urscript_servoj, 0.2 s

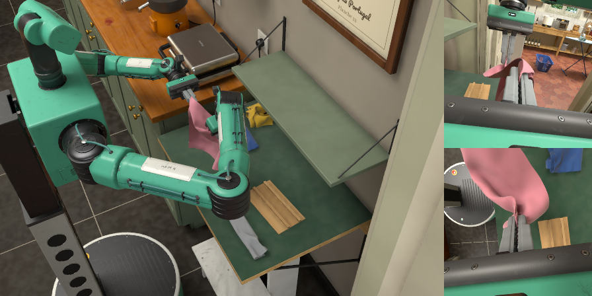R joints 94 51 -96 117 101 -68 -31, 502 -146 308, -3 35 -93, 100 8 0, 3. L joints 35 41 -49 118 -59 37 119, 476 1 350, 0 -100 -2, -100 0 1, 2. Torso joints 756. Base. Camera 25 -1251 1504, 28 63 -72, 89 -45 -5
servoj([1.6330, 0.8922, -1.6783, 2.0498, 1.7616, -1.1830, -0.5424]) # right
rq_move(248) # right
servoj([0.6185, 0.7166, -0.8524, 2.0518, -1.0337, 0.6425, 2.0706]) # left
rq_move(250) # left
set_torso([0.756])
set_base([0.000, 0.000, 0.0000])

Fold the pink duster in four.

servoj([1.5991, 0.9222, -1.6748, 2.0600, 1.7507, -1.1249, -0.5143]) # right
rq_move(214) # right
servoj([0.6230, 0.7204, -0.8534, 2.0527, -1.0352, 0.6445, 2.0742]) # left
rq_move(255) # left
set_base([0.000, 0.000, 0.0001])
